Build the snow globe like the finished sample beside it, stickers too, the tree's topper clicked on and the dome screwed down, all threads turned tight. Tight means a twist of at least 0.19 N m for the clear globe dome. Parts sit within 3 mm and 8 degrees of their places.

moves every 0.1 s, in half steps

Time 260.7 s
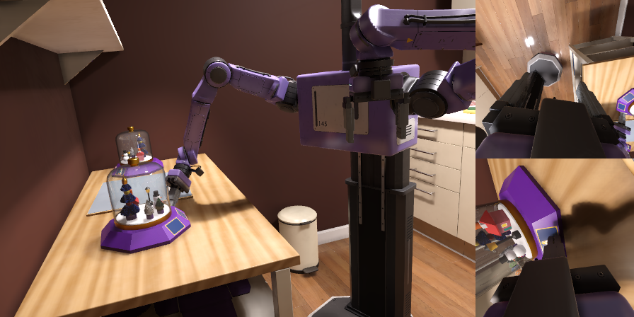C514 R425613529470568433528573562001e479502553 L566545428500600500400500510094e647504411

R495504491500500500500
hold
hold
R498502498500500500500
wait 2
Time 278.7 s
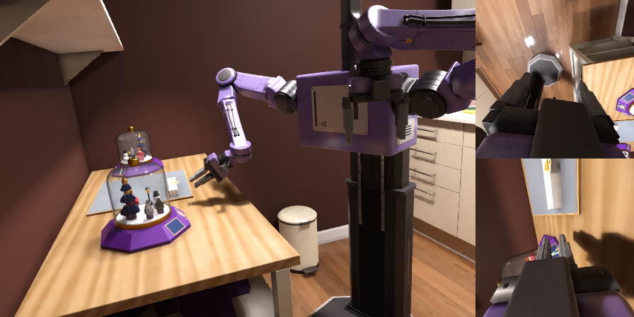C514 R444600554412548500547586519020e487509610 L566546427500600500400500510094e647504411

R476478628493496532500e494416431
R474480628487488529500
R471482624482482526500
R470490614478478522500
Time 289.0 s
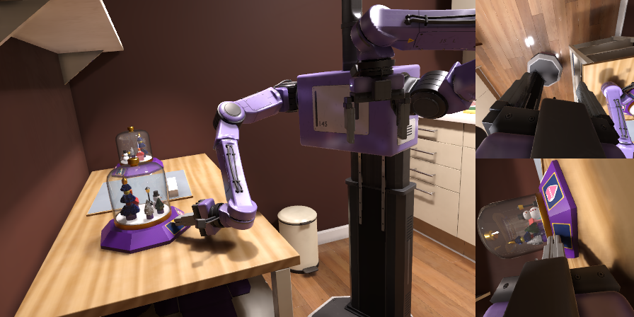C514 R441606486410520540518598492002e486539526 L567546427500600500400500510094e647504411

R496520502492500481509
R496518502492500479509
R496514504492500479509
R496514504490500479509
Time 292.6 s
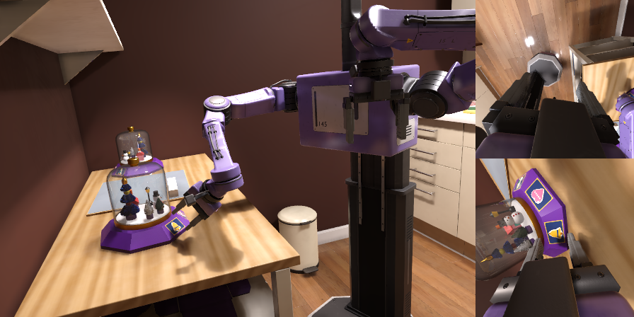C514 R445605484429563531558577474051e476534543 L566546427500600500400500510094e647504411

hold
hold
hold
R504498500500500500510
R506494501
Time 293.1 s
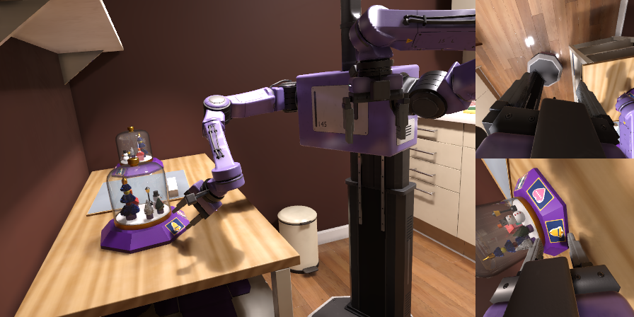C514 R445604484429563531557578475055e476533542 L566546427500600500400500510094e647504411

R514480501
R522464502
R538442503
R550424507
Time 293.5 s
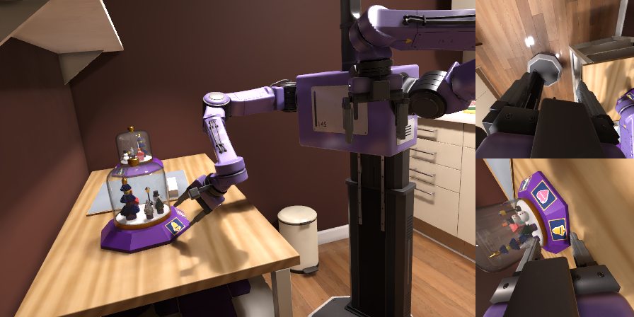C514 R448600484429563531557578475061e476530543 L566546427500600500400500510094e647504411

R559410509
R565402512
R567400512
R565402512
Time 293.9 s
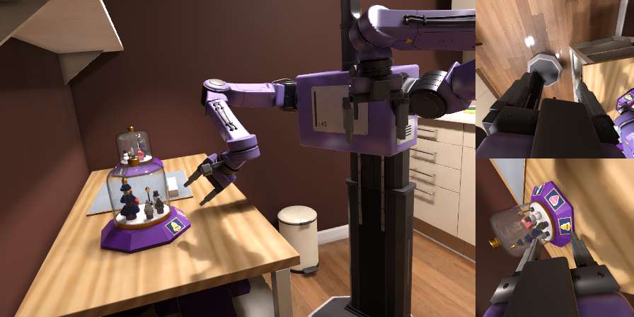C514 R458585486429563531558578474061e476518544 L566546427500600500400500510094e647504411

R555416511
R545432508
R530454507
R518472504
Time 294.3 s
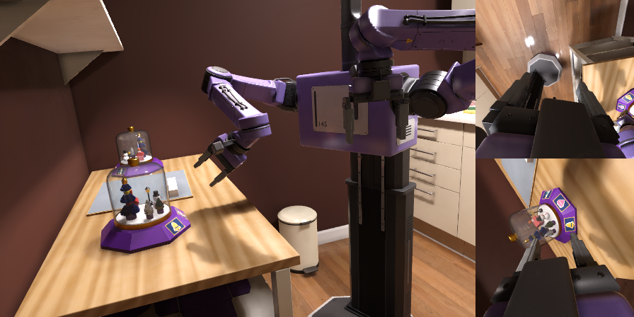C514 R466572487429563531558578475061e479509545 L566546427500600500400500510094e647504411

R508486503
hold
hold
hold
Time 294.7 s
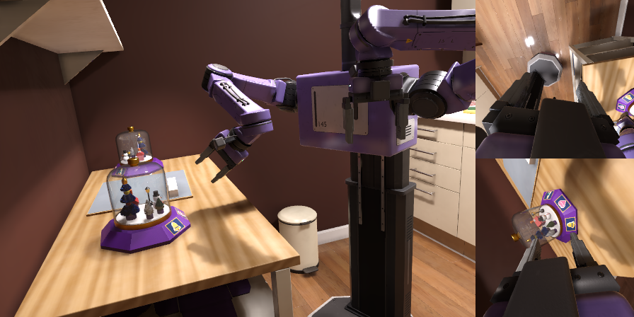C514 R467571487429563531557578475061e479508545 L566546427500600500400500510094e647504411

hold
hold
hold
hold
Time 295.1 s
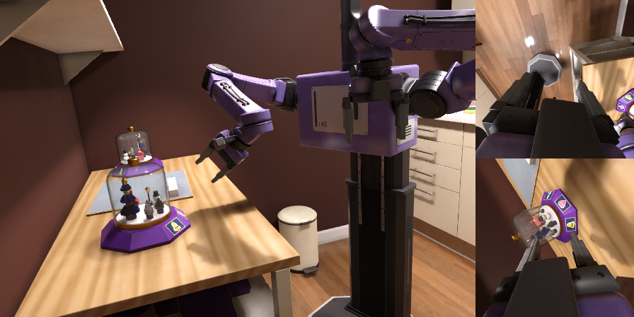C514 R467571488429563531557578475061e479508544 L566546427500600500400500510094e647504411

hold
hold
hold
hold
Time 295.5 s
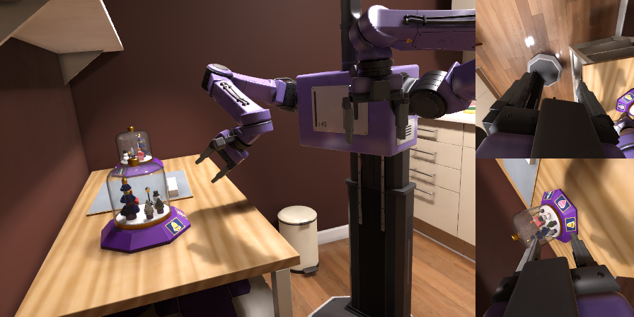C514 R467571488429563531557578475061e479508544 L566546427500600500400500510094e647504411

done
